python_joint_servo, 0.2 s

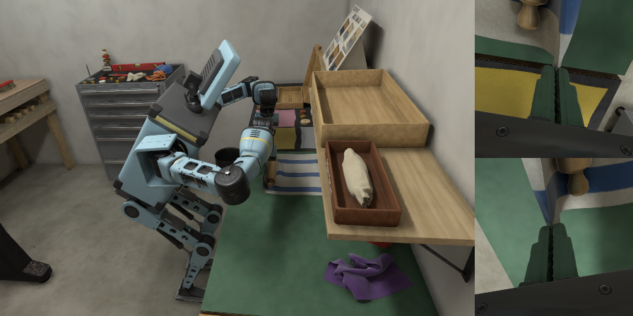R joints 130 37 -80 117 102 -101 -7, 434 -135 98, -6 0 -100, 100 -2 -6, 2. L joints 133 44 -83 119 103 -99 -16, 436 176 97, -5 1 -100, -100 5 5, 2. Torso joints 266. Base. Camera 541 -1221 833, -16 84 -52, 99 13 -8
right.servo_j([2.265, 0.642, -1.389, 2.038, 1.785, -1.756, -0.123])
right.gripper.move(0.002)
left.servo_j([2.322, 0.768, -1.454, 2.077, 1.802, -1.725, -0.284])
left.gripper.move(0.002)
torso.move(0.266)
base.move(0.000, 0.000, 0.000)

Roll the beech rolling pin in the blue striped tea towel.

right.servo_j([2.262, 0.621, -1.395, 1.944, 1.794, -1.774, -0.191])
right.gripper.move(0.000)
left.servo_j([2.315, 0.733, -1.458, 1.984, 1.805, -1.749, -0.340])
left.gripper.move(0.000)
